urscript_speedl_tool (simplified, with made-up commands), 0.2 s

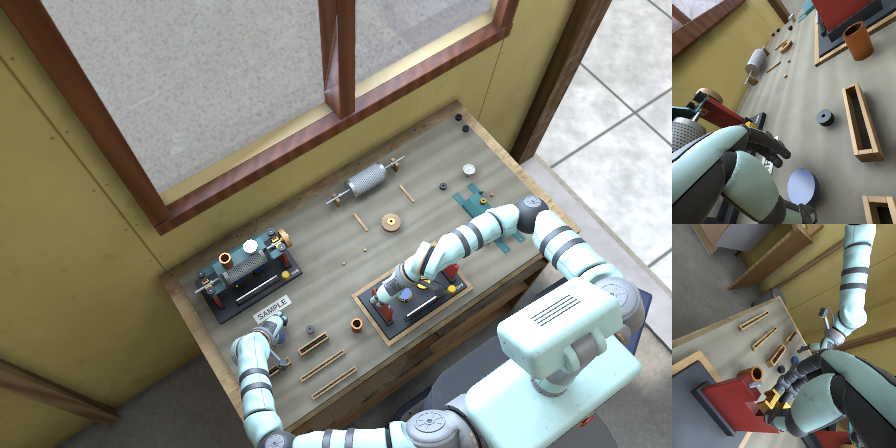R 85 1456 495, -12 97 22, -83 2 -55, 12, tips 12 27 105, 19 52 105, 5 52 105. L -195 1566 431, 0 100 0, -30 0 -95, 54, tips 13 -6 104, 20 -72 105, 5 -72 105. Base. Camera 1609, -2 90 44, 100 3 0

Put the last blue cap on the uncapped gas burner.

right: speedl(in_tool([0.008, 0.010, 0.002, 0.39, -0.05, -0.02]), a=5)
right: rq_move(255)
right: set_thumb([0.000, 0.000, 0.000])
right: set_index([0.000, 0.000, 0.000])
right: set_middle([0.000, 0.000, 0.000])
left: speedl(in_tool([0.000, 0.000, 0.000, 0.00, 0.00, 0.00]), a=5)
left: rq_move(84)
left: set_thumb([0.000, 0.000, 0.000])
left: set_index([0.000, 0.000, 0.000])
left: set_middle([0.000, 0.000, 0.000])
set_base([0.000, 0.000, 0.00])
